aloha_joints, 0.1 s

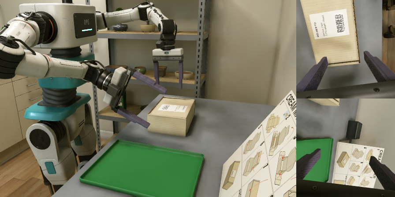R joints 70 69 -104 139 -8 -76 11, 491 -277 164, 90 -10 -43, 42 -5 90, 128. L joints 102 19 -108 87 100 -74 -31, 499 61 148, 6 -2 -100, -99 11 -6, 95. Torso joints 408. Base. Camera 626 -1027 454, -19 93 -32, 98 20 -1
[1.788, 0.328, -1.890, 1.526, 1.747, -1.298, -0.534, 0.74, 1.213, 1.207, -1.817, 2.429, -0.141, -1.330, 0.189, 1.00, 0.408, 0.000, 0.000, 0.000]

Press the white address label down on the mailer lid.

[1.820, 0.451, -1.894, 1.578, 1.775, -1.340, -0.613, 0.97, 1.212, 1.205, -1.818, 2.428, -0.142, -1.330, 0.190, 1.00, 0.409, 0.000, 0.000, 0.000]
